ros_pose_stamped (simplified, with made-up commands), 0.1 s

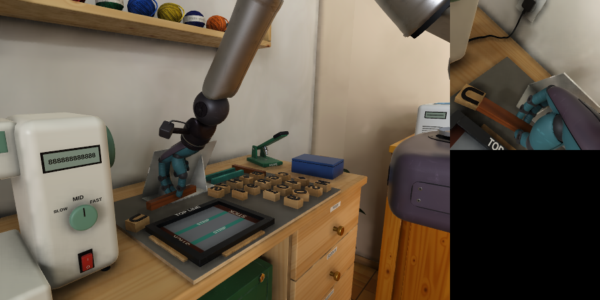R 605 149 827, 1 0 -100, 99 10 1, 13, tips 15 31 124, 24 59 125, 6 60 125, -9 40 59, -21 39 53. Base. Camera 63 521 1062, 69 -70 -20, -72 -70 -1
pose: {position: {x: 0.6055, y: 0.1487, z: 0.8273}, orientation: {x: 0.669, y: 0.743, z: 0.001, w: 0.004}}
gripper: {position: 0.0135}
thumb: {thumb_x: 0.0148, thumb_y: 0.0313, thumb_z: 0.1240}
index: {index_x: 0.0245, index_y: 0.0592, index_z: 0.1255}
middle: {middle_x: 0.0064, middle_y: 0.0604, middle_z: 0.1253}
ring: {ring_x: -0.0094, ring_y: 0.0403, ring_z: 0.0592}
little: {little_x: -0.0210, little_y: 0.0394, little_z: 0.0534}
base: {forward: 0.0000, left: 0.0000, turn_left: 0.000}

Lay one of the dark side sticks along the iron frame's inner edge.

pose: {position: {x: 0.5898, y: 0.1590, z: 0.8335}, orientation: {x: 0.595, y: 0.804, z: -0.002, w: 0.007}}
gripper: {position: 0.0004}
thumb: {thumb_x: 0.0160, thumb_y: 0.0432, thumb_z: 0.1206}
index: {index_x: 0.0231, index_y: 0.0526, index_z: 0.1232}
middle: {middle_x: 0.0061, middle_y: 0.0552, middle_z: 0.1234}
ring: {ring_x: -0.0095, ring_y: 0.0413, ring_z: 0.0571}
little: {little_x: -0.0209, little_y: 0.0404, little_z: 0.0520}
base: {forward: 0.0000, left: -0.0002, turn_left: 0.000}
